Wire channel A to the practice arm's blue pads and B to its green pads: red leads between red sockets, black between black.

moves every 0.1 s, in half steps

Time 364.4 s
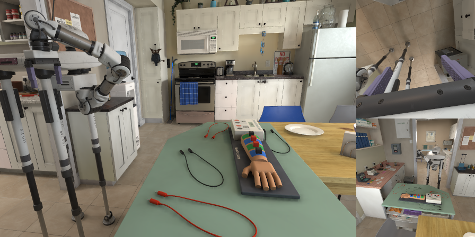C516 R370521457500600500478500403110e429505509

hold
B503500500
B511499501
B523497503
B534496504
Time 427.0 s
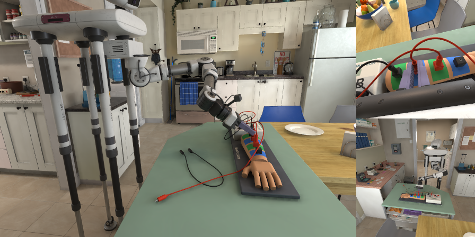C516 R574574452581557486483500401010e536509544

R502504501
R500500500500500500500
R499498502
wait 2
R500498500500498500516
hold
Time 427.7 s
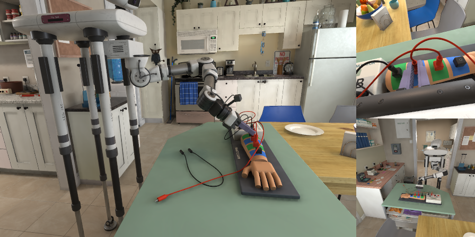C516 R574574452581557486484499401010e536509544

hold
hold
hold
hold
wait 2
R491486501
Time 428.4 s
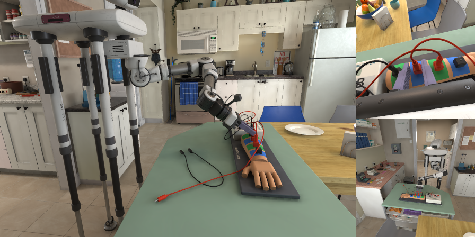C516 R574574452581557487484499401026e536509544

R478470501
R459444500501500503500
R440428494503496508503
R420422479503490519500
R404428461504484532500
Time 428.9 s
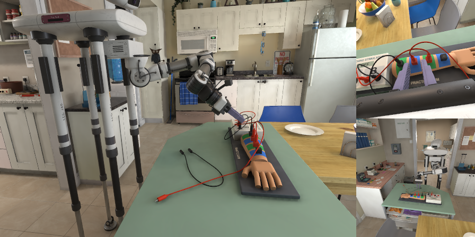C516 R559558449576564491489500401026e535500541

R398454439504478547500e508498410
R396482418501472559500e505502387
R397506406499470565500e498502382
R397514404496470566500e495522389
R398526407491468566500e497554405
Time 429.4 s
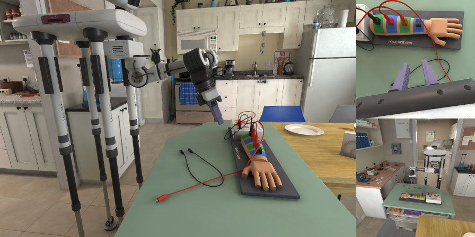C516 R532556427533594505514500401029e535501515

R402532408488468564500e495568420
R405538407485470561500e493572436
R404540409481470559500e490578446
R404540409477470560500e489588459
R406542410473470558500
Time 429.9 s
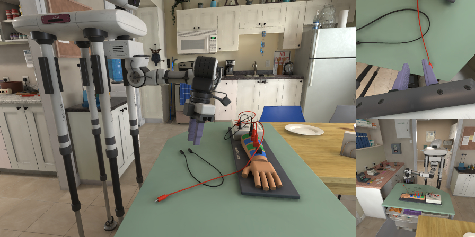C516 R507565403478597491541501409029e533520498

R412554415471470553500
R420564422471474547500
R444572443478480532500
R467572464485488520500
R486560483492494509500
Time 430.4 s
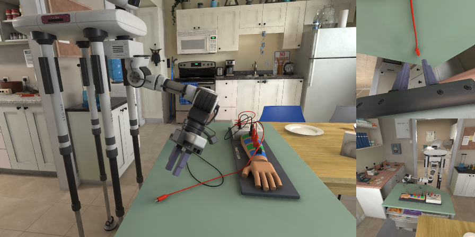C516 R491582388453583469557501418029e529543496

R496542494
R500520500
R500508500
hold
hold
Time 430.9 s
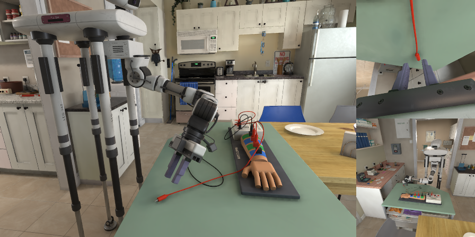C516 R491586388453582468557500418029e528547496

R495506496500498500500
R489516489
R480528481498496499500
R473536476497496501500
R474538478
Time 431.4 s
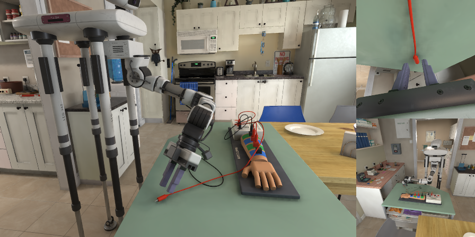C516 R486593384454582466559500419029e526549494

R480532485
R487524490
R493516495
hold
R500502500
R500502500500500500471
hold
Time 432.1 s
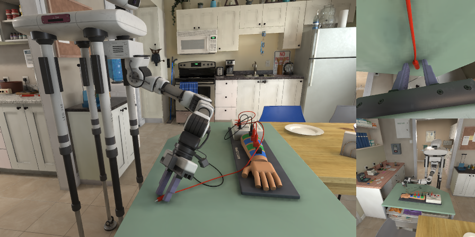C516 R484597382453581465559500419029e524552492

hold
hold
hold
hold
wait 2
R501486498501500498500
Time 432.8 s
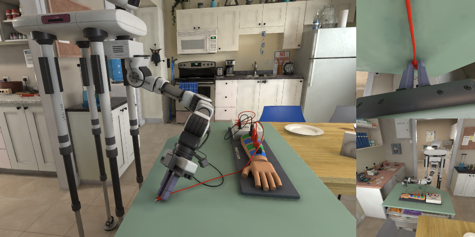C516 R484597382453581466559500419010e524552492

R503466503
R510438517502504494500
R522420535506508492500
R538414558511512485500e527442523
R551420578516518478500
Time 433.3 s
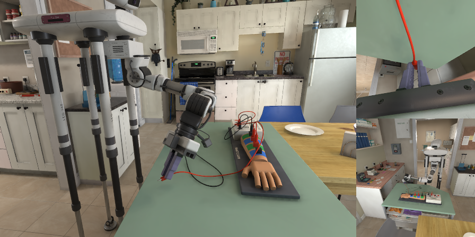C516 R488581389458586471555499417010e528541494

R561436596517522475500
R566450604517524470500
R568462610515524470500
R570468610516524468500
R572472611514524467500
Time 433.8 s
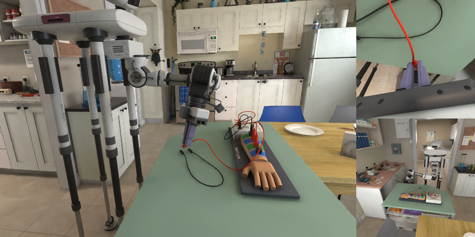C516 R506568416478597490537499407010e536525509

R574476612513526464500
R574478612513526464500
R574478612510524465500e504462593
R574480612509524465500e498468601
R574482612507524464500
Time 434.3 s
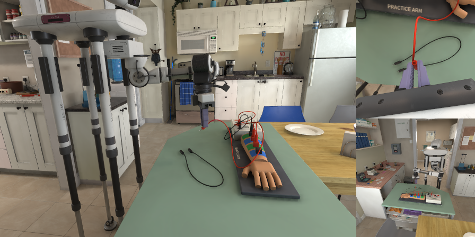C516 R525562444509600500515499401010e537514532

R574482612505524463500
R574482612502524464500
R574482612502524464500
R572482611500524463500
R573484609498524464500e430502638
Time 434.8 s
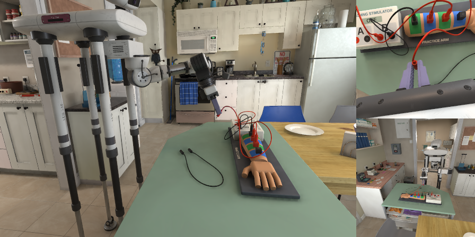C516 R544557474540591496493499400010e528507566

R572484611496524464500e413520643
R574486612493524465500
R572488611493524465500
R572492611492524464500
R571500609491522466500
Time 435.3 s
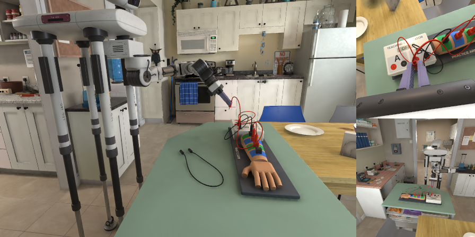C516 R563554502564574480470499404010e500515601

R566524600489520469500
R555550584489518474500e388584548
R537570557493514482500e423580523
R519574532496508490500e454566506
R508560512
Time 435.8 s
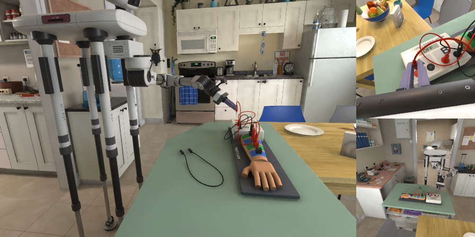C516 R575567521574558465457500410010e475534612

R503542503
R500522500
hold
hold
hold
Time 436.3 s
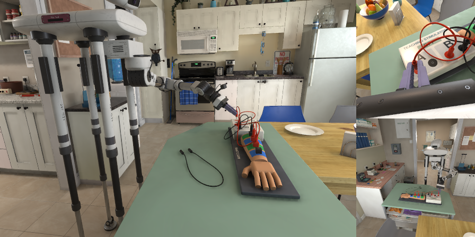C516 R575572521574557464457499410010e474538611

R503500499
R503504497
R503506497
R501508498
R500510500
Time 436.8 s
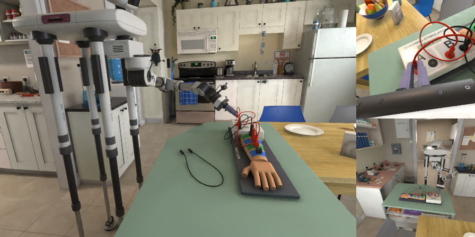C516 R576574521574557464457499410010e475538611

R500512500
R500514500
R500516500
R502520501
R502520501501500503500
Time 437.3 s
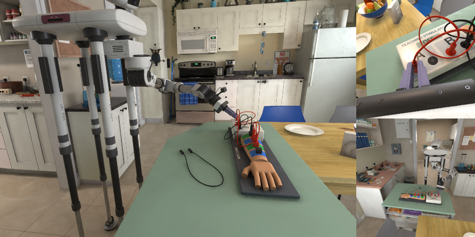C516 R576577521574557464457499410010e474541611

R502516501
hold
hold
R502504501502498501500
R500498500
R500496500500500500500
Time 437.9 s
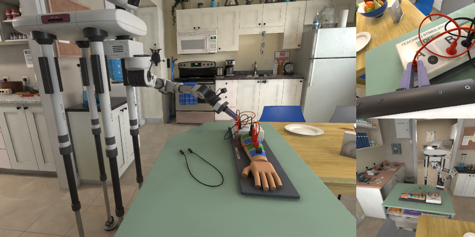C516 R576578521574558465457499410010e474541610

hold
hold
R500496500501500498516
hold
hold
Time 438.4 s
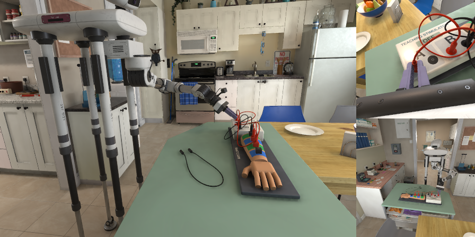C516 R576577521574558465457500410017e474541611

hold
R499502502
hold
hold
R500500500
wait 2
R492488503
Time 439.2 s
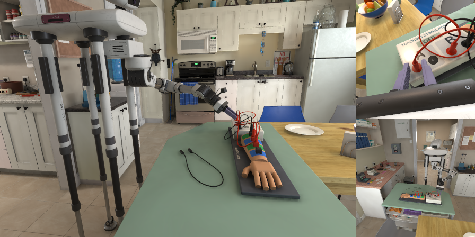C516 R576577521574557465457500410026e474541611

R481472505
R464448508503502503500
R447432506505504509503e478424521
R427424486509512519500
R414430461515518530500
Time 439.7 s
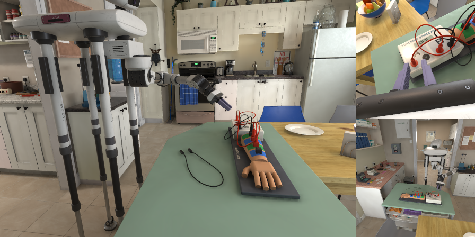C516 R565564522569563464454500411026e470525615

R413454428525526543500
R418484402534532552500e620366438
R423506389540536554500
R423516389543536553500
R424522392545534547500
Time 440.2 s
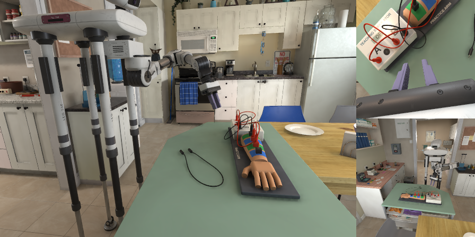C516 R543560498525594476431500427029e499493597

R426524394547532544500e651488340
R427528395548532540500e638516324
R428530398549532538500e614514305
R429530400551532533500e586512289
R429530402553532529500
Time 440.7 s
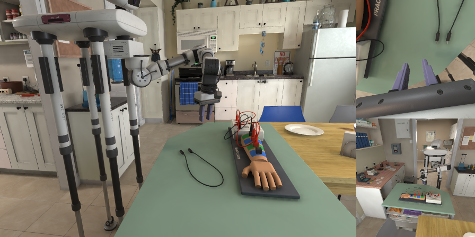C516 R525567472489598519413500450029e531492550

R434542409550530526500e532530292
R443554419543524521500e508536312
R460564441529518513500
R476566466517512505500
R489556485508506501500
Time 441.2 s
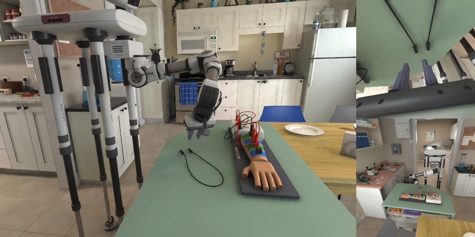C516 R512581455482583553405500468029e534503508

R496538494
R499520497500500500500
hold
hold
hold
R499506506
